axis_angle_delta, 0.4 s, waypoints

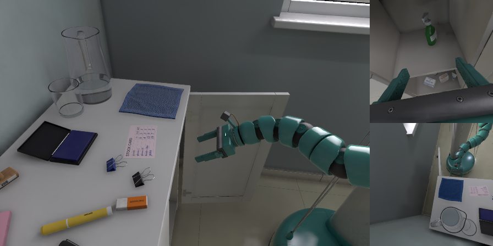R 418 -508 646, 64 -55 -53, -65 -76 0, 90. Camera 820 -60 1237, -46 -63 -62, -82 57 4

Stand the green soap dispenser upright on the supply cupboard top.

position: -0.1 0.0 -9.5; rotation: 0.01 0.55 -0.84 0.1
